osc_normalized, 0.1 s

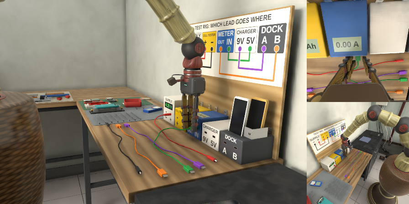R 595 -373 59, 0 0 -100, -58 -82 0, 32. Base. Camera -234 -738 328, 83 53 -20, 54 -84 0

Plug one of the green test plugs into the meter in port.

[-0.031, 0.003, 0.057, -0.007, 0.003, -0.013, 0.51, 0.000, 0.000, 0.000]
